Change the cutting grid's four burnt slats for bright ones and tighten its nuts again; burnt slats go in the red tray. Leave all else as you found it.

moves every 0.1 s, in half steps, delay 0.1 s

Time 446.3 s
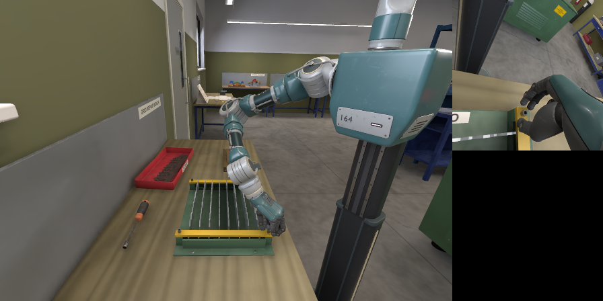C522 R538623383500600499599500484021t515529624i524565625m506565625r490541565l479539560e507547462

R502500499502390499500
R502498499504390499500
R502498499504390501500e476504399
R501498498502390501500e476490397
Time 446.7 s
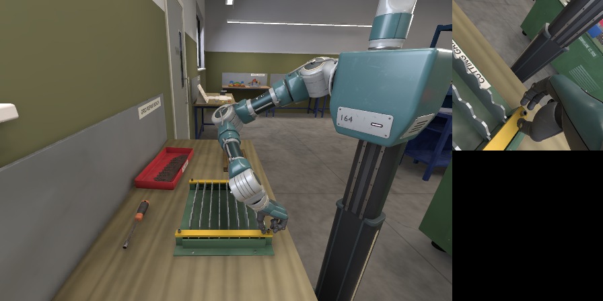C522 R538623383501600499585500552021t515529624i524565625m506565625r490541565l479539560e501549441

R501500498502390501500
R499500498502394501500
R502500499502400501500e494490425
R501498498502410501500e490476426
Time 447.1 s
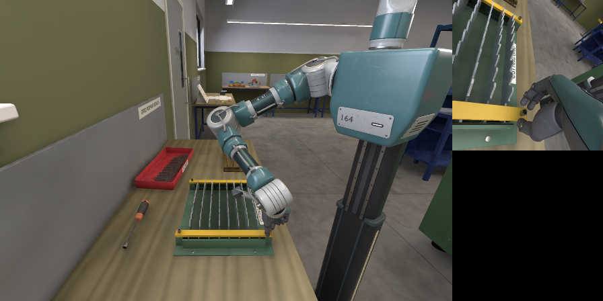C522 R538624383501600499523500597021t515529624i524565625m506565625r490541565l479539560e498547423

R501498498502422501500
R501498498502452501500
R502500499501482502500
hold
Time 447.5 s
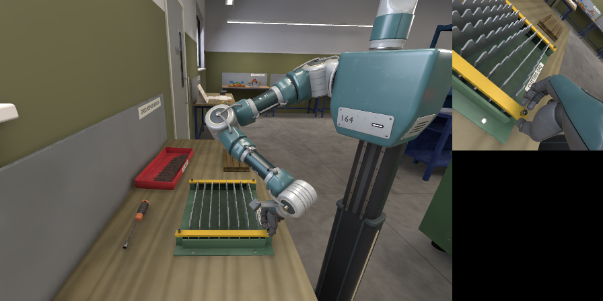C522 R538623383500600500485500599021t515529624i524565625m506565625r490541565l479539560e497544415

hold
R504500499500494500500t500501500i500498500m500498500
R504500499502484499500t500504500i500496500m500495500
R504498499500480500500i500496500e497482476
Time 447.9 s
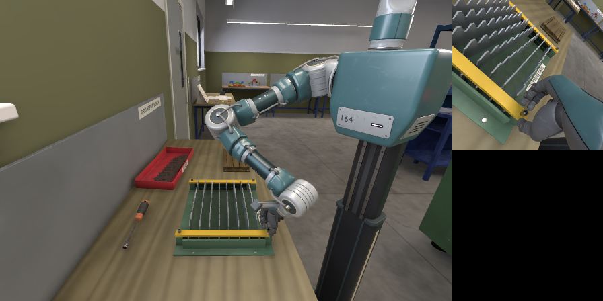C522 R538624383500600500477500597016t515531624i524562625m506562625r490541565l479539560e497544414

R504498499500482500500t500503500i500495500m500495500e493472471
Rt500503500i500495500m500495500
R502500499t500503500i500495500m500495500
R502500499500502500500t500503500i500495500m500495500
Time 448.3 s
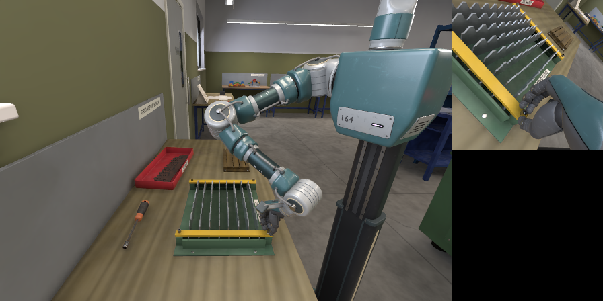C522 R538624383500600500471500596008t515534624i524557625m506557625r490541565l479539560e497540410

R502500499500510500500t500503500i500495500m500495500
R502500499498544501500t500503501i500495500m500499500
R502500499498578501500t500502500
R502500499498598501500t501504499i499497499m500496498l500500499e497510561
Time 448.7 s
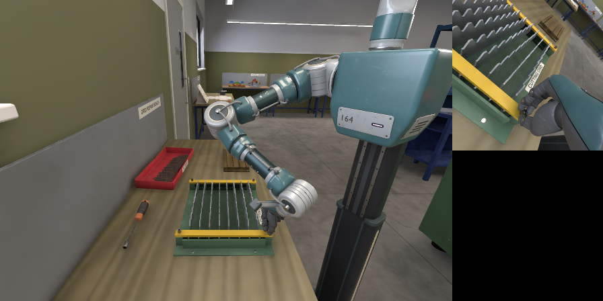C522 R538623383500600500502500600003t514536625i525553626m506555626r490541565l479539560e496542416

R502500499498606501500t502509497i498497498m500493497r500500498l500500497
R504500499498610501500t502514495i498495497m499491496r499500497l501500497e505516588
R504500499498610501500i498494497
R502500499498610501500t501513495i498492497m499492496r500500497l501501498
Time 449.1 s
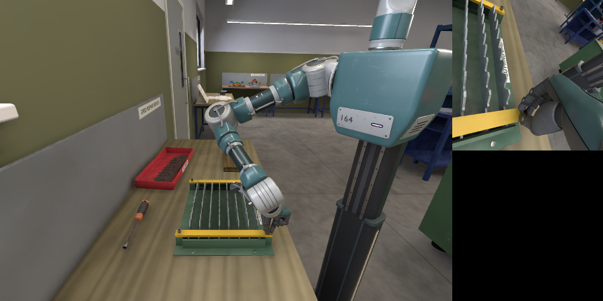C522 R538624383500600500581500559000t515538624i524553625m506552625r490541563l479539557e497545434

R504500499498608501500t501511497i498493498m500494498l501501498
R504500501498608501500t500509497m500495498r500500497l500500498
R504500501498608501500t500509497i498494498m500496498r500500497l500500498
R502500499498610501500t501511496m500495498l500500498e533482599
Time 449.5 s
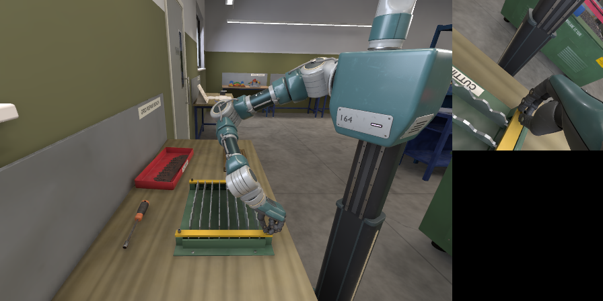C522 R538623383500600501598500481000t515537624i524552625m506552625r490541559l479540554e502544455

R502500499499608502500t501513496i498494498r500501497l500501498
R502500499499606502500t501514495i498493497m500494497l500501498
R504500499499602502500e551496579
R504500499498590501500r500501499l500501499e556508569
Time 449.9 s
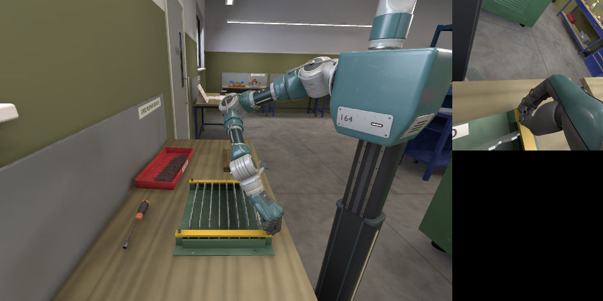C522 R538623383500600501564501423000t515537624i524552625m507552626r490541557l478541552e511541473

R504500499498580501500t501512496i498494498m499494497
R506500498499578502500t501513496i498493498r499501499
R506500498501578502500t501514495i498493497r499501499
R506502498501582502500
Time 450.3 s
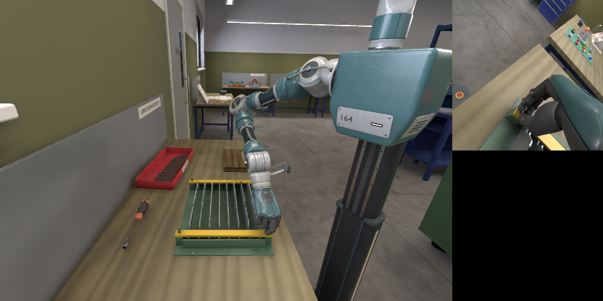C522 R537623383500600500509500400000t515538624i524552626m506552626r490543556l478542551e523546483

R505502496501592502500
R505500496499600502500
R503500497499606502500
R503500497499610502500
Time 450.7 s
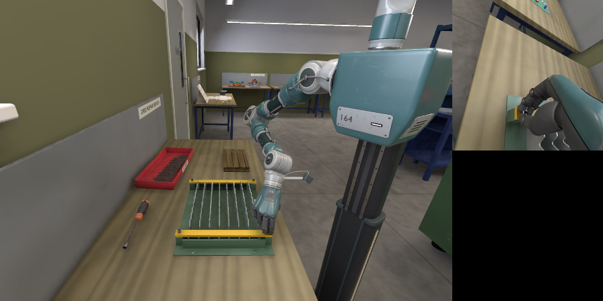C522 R537623383501600500441500420000t515538624i524552625m506552626r490543556l478542551e542561484

R503500497501612502500
R503500495501612502500
R503500495501610502500
R503500497501602502500e599568398
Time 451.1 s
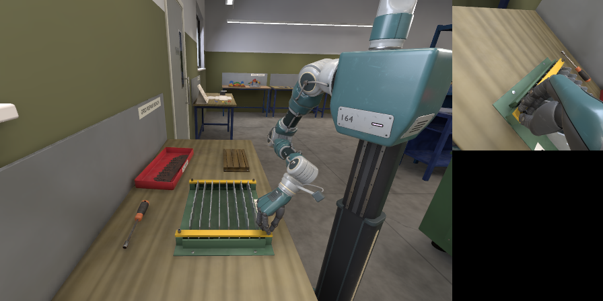C522 R536623384500600499400500499000t515538624i524552625m506552626r490543556l478542551e569581470

R503500497502592499500
R503500497502564499500e565530422
R503500497502528499500
hold
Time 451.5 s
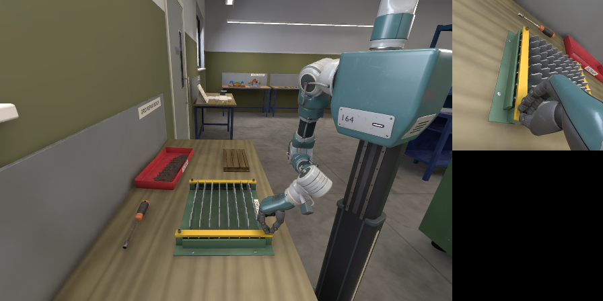C522 R536623384500600500407500536000t515538624i524552625m506552626r490543556l478542551e582588454

Rt500509497i499495498m500495498
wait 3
R501500496
hold
hold
Rt500507498i499496499m500496498e512500499
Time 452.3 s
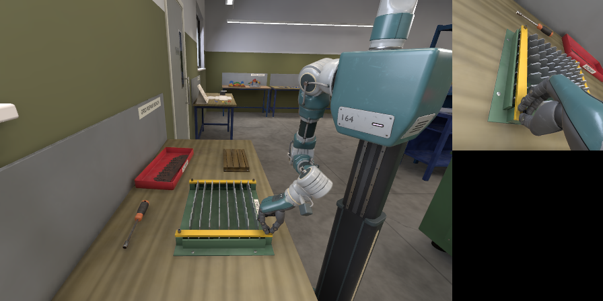C522 R536623384500600501407500536000t515538624i524552625m506552626r490543556l478542551e581588454

R501498496t500502500i500499500m500499500e520500496
R503498495498498501500t500499500i500501500m500501500e520498496
Rt500499500i500502500m500501500e518498499
R501498496500496500500t500498499i500502499m500502499
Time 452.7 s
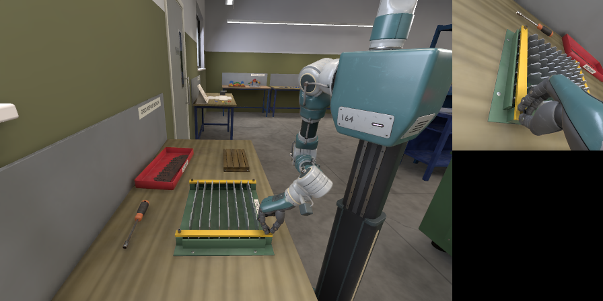C522 R537623384500600500406500535002t515537624i525554626m506554626r490543556l478542551e585588453

R501498496500490500500t500497500i500502500m500502500
R501500496500462500500t500494500i500508500m500508499r500499502l500499501
R501500498500434500500t500492500i499510500m500512499r500498504l501498503
R500500500500410500500t500495500m500511498r500499503l501497504e416452602
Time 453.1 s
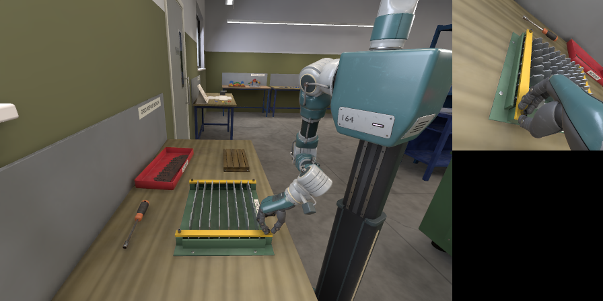C522 R537623383500600500400500509016t514531624i525561625m506563625r490542558l478541552e580585462

R500500500501398498500m500504499r500499506l501499505
R500500500501394498500i500501500m500499500e373420598
R502500499499392498500r500499504l501499503
R502500499499392498500m500498501r500500502l500500502
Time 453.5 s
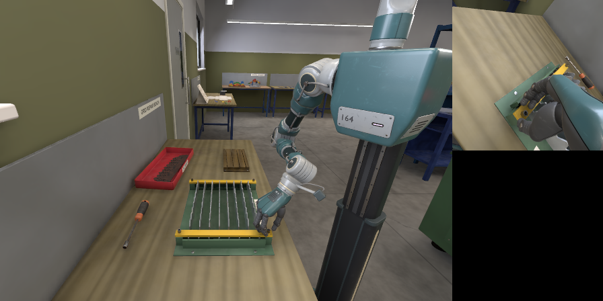C522 R537623383500600501423500436022t515528624i524565625m506566625r490540564l479539558e555569482

R502498499499392498500r500500502l500500502
R500498500499396498500
R498500501499402498500
R498500501499410498500
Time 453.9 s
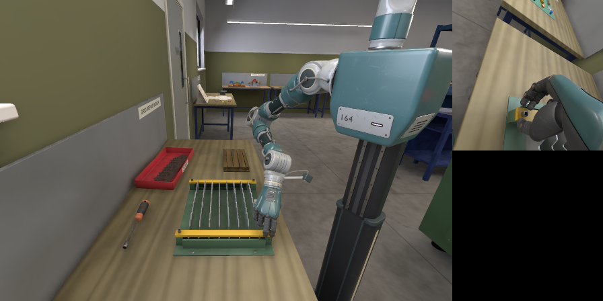C522 R538623383500600500491500400021t515528624i524565625m506565626r490540566l479539559e531551485

R498498499499416498500
R498498499501420498500
R500500500502420499500
R502500499500412500500
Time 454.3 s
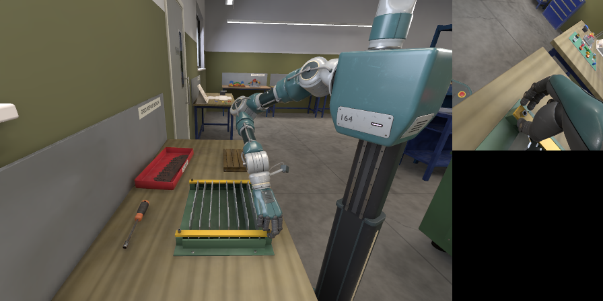C522 R537623383500600501543501410021t515528624i524565625m506565626r490540566l479539559e517544477

R504500499501404498500
R503498497501398498500
R503498497501392498500
R501498498501390498500
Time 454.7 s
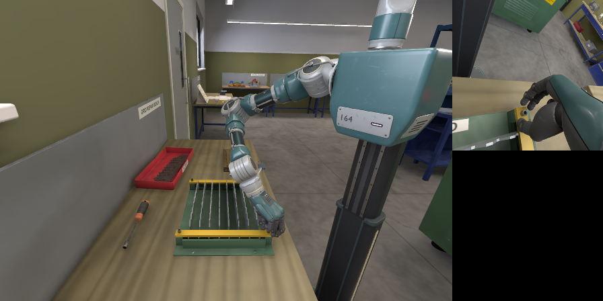C522 R538623383500600499596500471021t515528624i524565625m506565626r490540566l479539559e508547463

R502500499504390499500e465514402
R502500499504390501500
R501498498502390501500
R501498498502392499500e475492401
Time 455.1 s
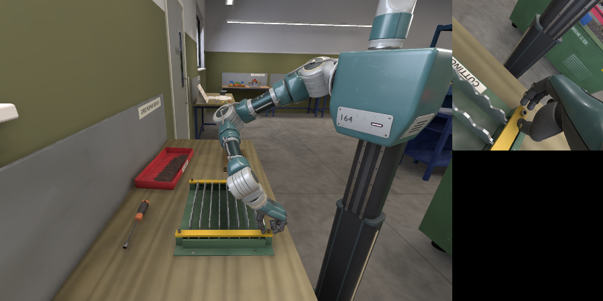C522 R538623383500600499591500541021t515528624i524565625m506565626r490540566l479539559e502550442

R499500498502392501500
R499500498502394501500
R504500499502398501500e494490423
R504498499502408501500e491478428
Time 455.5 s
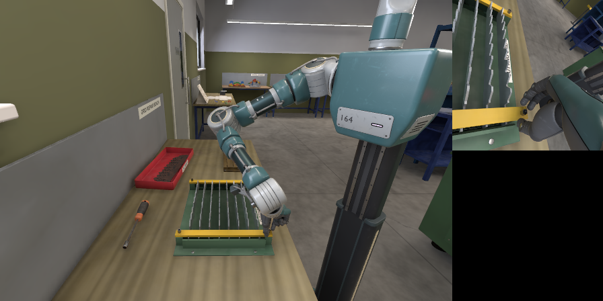C522 R538624383501600499535500594021t515528624i524565625m506565626r490540566l479539559e498547424

R501498498502418501500e489462426
R501500498502446501500e491464442
R501500498501478502500
R502500499500496500500
